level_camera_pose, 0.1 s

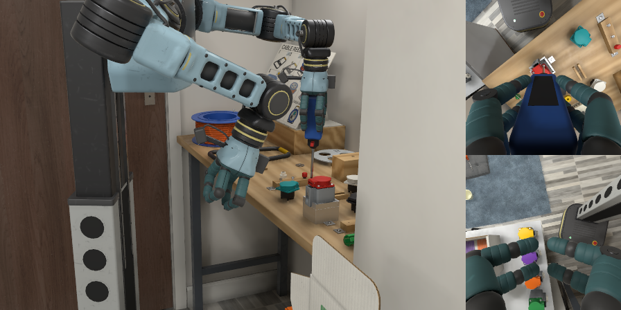R -37 379 980, -43 90 -8, -17 0 98, 9, tips 19 -13 109, 19 12 109, -19 13 109, -19 -13 109. L 197 326 1415, -1 100 1, 25 -1 97, 31, tips 19 24 130, 19 -24 130, -19 -25 130, -19 26 131. Base. Camera 575, 0 28 96, 100 1 0
R491595495457590492483500598009t500500500i500500500m500500500r500500500 L549581604499600501525499597031t500500500i500500500m500500500r500500500 B500500500

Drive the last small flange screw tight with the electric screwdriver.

L548582604501600502525498597017t499477491i505536482m505538480r505460480
